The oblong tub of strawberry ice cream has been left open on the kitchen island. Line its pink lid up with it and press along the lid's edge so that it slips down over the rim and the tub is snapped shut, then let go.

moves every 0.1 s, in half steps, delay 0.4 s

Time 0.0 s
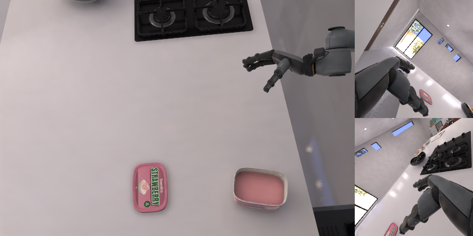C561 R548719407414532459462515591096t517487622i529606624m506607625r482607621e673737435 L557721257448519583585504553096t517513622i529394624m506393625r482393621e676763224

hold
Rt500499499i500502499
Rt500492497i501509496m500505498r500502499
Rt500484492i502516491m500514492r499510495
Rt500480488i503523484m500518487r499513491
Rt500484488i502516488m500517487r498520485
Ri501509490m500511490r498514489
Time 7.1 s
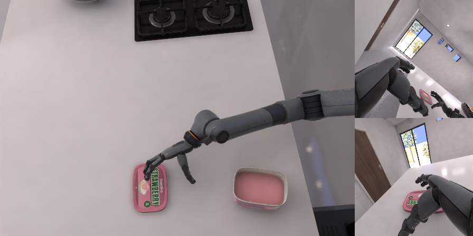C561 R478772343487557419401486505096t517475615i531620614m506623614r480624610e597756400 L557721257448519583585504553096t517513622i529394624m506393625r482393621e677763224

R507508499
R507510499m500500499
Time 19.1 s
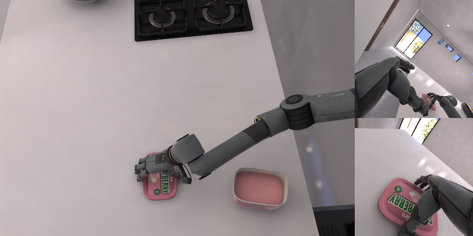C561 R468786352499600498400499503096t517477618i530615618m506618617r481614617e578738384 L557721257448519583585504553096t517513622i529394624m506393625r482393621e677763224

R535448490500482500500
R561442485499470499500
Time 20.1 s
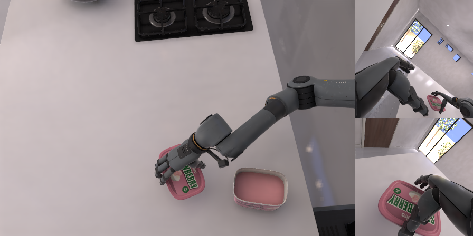C561 R494761346497600498408497460096t517478618i530615618m506618617r481615617e589741408 L557721257448519583585504553096t517513622i529394624m506393625r482393621e676763224

R605498473500448497500
R602502473500448497500
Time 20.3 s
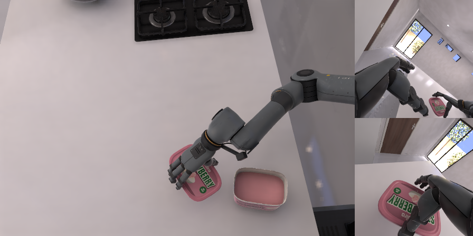C561 R505756343498600498417497444096t517478618i530615618m506618617r481615617e592741412 L557721257448519583585504553096t517513622i529394624m506393625r482393621e676763224

R601506474500450497500
R595510477500454497500
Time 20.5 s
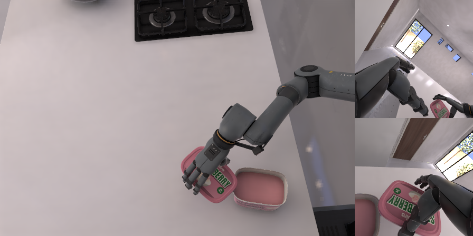C561 R516755340498600498429497430096t517478618i530615618m506618617r481615617e596742416 L557721257448519583585504553096t517513622i529394624m506393625r482393621e676763224

R585514478499458496500
R562512484500468497500
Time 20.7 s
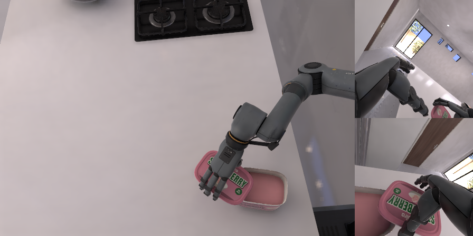C561 R527755337499600498444497417096t517478618i530615618m506618617r481615617e599742418 L557721257448519583585504553096t517513622i529394624m506393625r482393621e676763224

R541510490500480497500
R520506495500490497500
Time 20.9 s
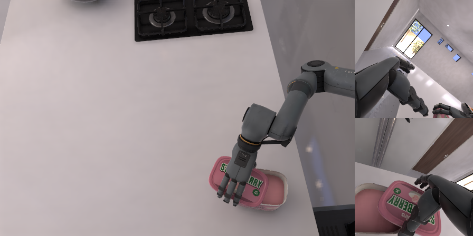C561 R537756334499600498459498409096t517478618i530615618m506618617r481615617e601743420 L557721257448519583585504553096t517513622i529394624m506393625r482393621e676763224

hold
R501500499
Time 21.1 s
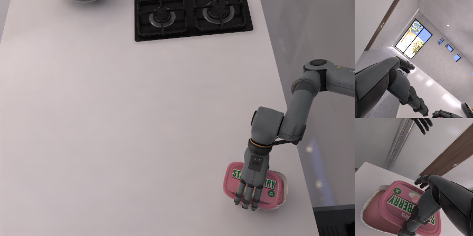C561 R547757332500600498475498403096t517478618i530615618m506618617r481615617e603744421 L557721257448519583585504553096t517513622i529394624m506393625r482393621e676763224

hold
hold
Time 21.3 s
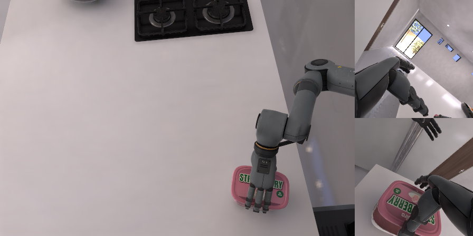C561 R550758331501600498479498402096t517478618i530615618m506618617r481615617e604744421 L557721257448519583585504553096t517513622i529394624m506393625r482393621e676763224

R499502504499500496500
R497506508496502493500
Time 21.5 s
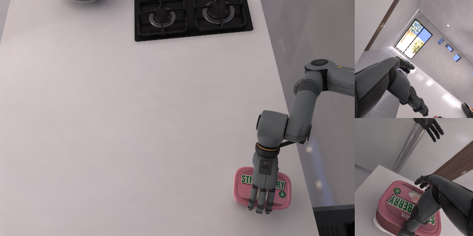C561 R550758331501600498480498402096t517478618i530615618m506618617r481615617e603744421 L557721257448519583585504553096t517513622i529394624m506393625r482393621e677763224

R499508510494502491500
R499508510494502491500
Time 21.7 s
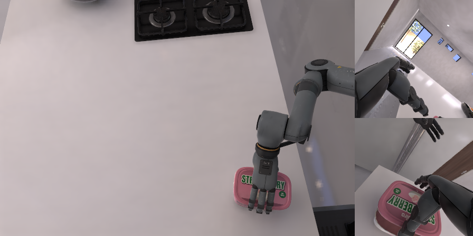C561 R550758331501600498480498402096t517478618i530615618m506618617r481615617e603744421 L557721257448519583585504553096t517513622i529394624m506393625r482393621e677763224

R499508510494500491500
R500508508497500491500
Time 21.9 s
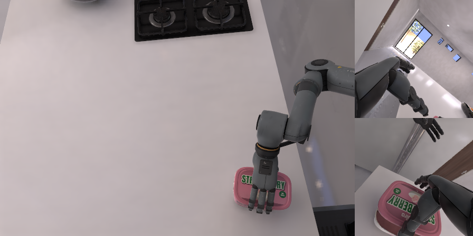C561 R550758332503600497479498402096t517478618i530615618m506618617r481615617e604745421 L557721257448519583585504553096t517513622i529394624m506393625r482393621e677763224

R499508507497502491500
R499510507496502493500
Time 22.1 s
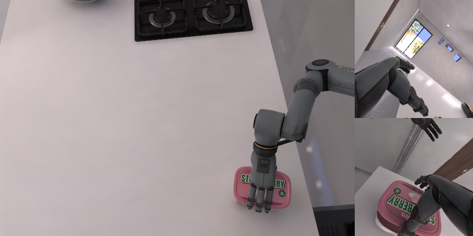C561 R550759333506600495479496402096t517478618i530615618m506618617r481615617e605745422 L557721257448519583585504553096t517513622i529394624m506393625r482393621e677763224

R499510507497500494500
R500510506499500496500
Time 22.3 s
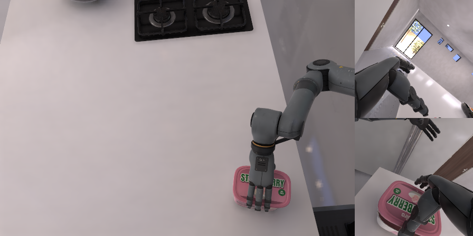C561 R550760334509599493478495402096t517478618i530615618m506618617r481615617e606746422 L557721257448519583585504553096t517513622i529394624m506393625r482393621e677763224

R500510503
R500510500
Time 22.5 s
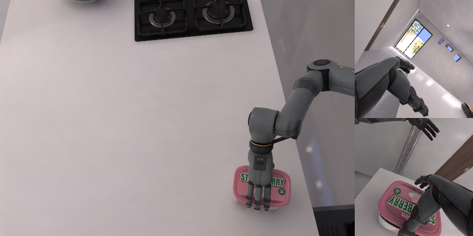C561 R550761334512599492477495403096t517478618i530615618m506618617r481615617e606746422 L557721257448519583585504553096t517513622i529394624m506393625r482393621e677763224

R500512500
R500512500
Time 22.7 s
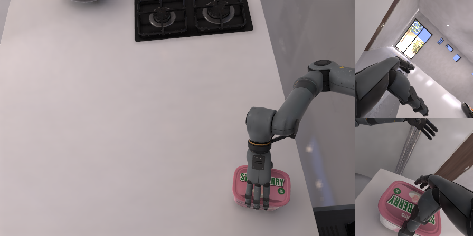C561 R550763335515598491477494403096t517478618i530615618m506618617r481615617e607746422 L557721257448519583585504553096t517513622i529394624m506393625r482393621e677763224

R500512500
R500512500
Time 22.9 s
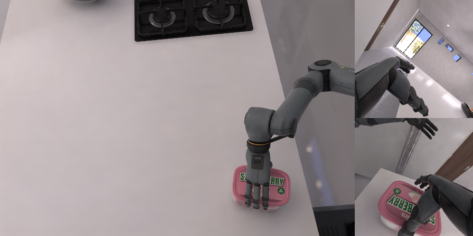C561 R550763335515598490477494403096t517478618i530615618m506618617r481615617e607747422 L557721257448519583585504553096t517513622i529394624m506393625r482393621e677763224

R500498500
hold
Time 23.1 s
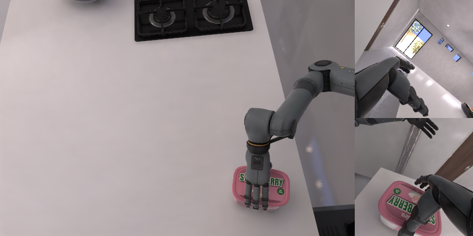C561 R550765335515598490477494403096t517478618i530615618m506618617r481614617e608747422 L557721257448519583585504553096t517513622i529394624m506393625r482393621e677763224

hold
hold
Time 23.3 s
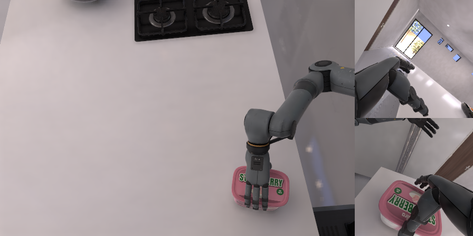C561 R550766335515598491477494403096t517478618i530615618m506618617r481615617e608747422 L557721257448519583585504553096t517513622i529394624m506393625r482393621e677763224

hold
hold
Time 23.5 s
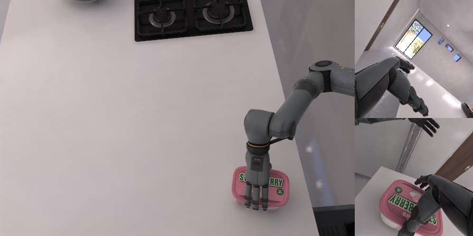C561 R550765335515598491477494403096t517478618i530615618m506618617r481614617e608747422 L557721257448519583585504553096t517513622i529394624m506393625r482393621e677763224

hold
R500504500
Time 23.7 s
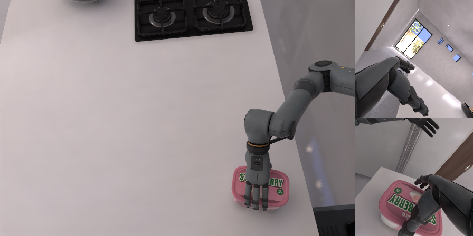C561 R550765335515598491477494403096t517478618i530615618m506618617r481614617e608747422 L557721257448519583585504553096t517513622i529394624m506393625r482393621e677763224

R500506500500498500500
R500504497500496500500
R500504497500496500500
